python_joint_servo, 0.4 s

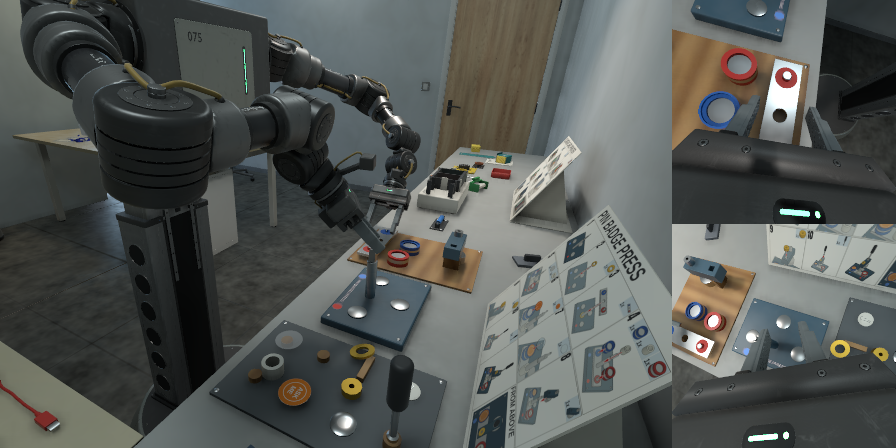R joints 72 24 -86 118 -66 -51 -44, 526 -49 169, 56 34 -75, 52 -86 0, 39. L joints 61 61 -95 101 -38 17 -145, 430 269 59, -1 -68 -73, -100 1 0, 65. Torso joints 813. Base. Camera 724 -625 451, -40 83 -38, 89 45 3
right.servo_j([1.253, 0.427, -1.505, 2.061, -1.152, -0.885, -0.770])
right.gripper.move(0.039)
left.servo_j([1.071, 1.059, -1.649, 1.764, -0.668, 0.291, -2.522])
left.gripper.move(0.065)
torso.move(0.813)
base.move(0.000, 0.000, 0.000)

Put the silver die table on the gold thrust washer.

right.servo_j([1.224, 0.418, -1.539, 2.052, -1.215, -1.020, -0.588])
right.gripper.move(0.052)
left.servo_j([1.069, 1.058, -1.649, 1.768, -0.667, 0.286, -2.520])
